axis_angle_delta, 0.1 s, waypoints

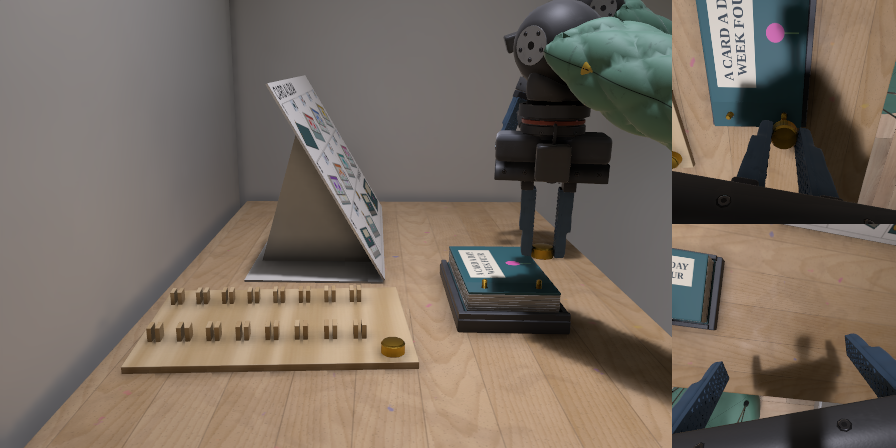R 505 -281 963, 34 -3 -94, 34 -93 15, 110. L 549 -6 896, 0 1 -100, -98 20 0, 22. Base. Camera 732 635 1092, 6 -96 -26, -100 -6 -1

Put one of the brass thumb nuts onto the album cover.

right position: -0.1 0.1 0.0
left position: -0.1 0.0 -1.9; rotation: -0.14 0.37 -0.92 0.7; gripper: 0.0
base: 0.0 0.0 0.0
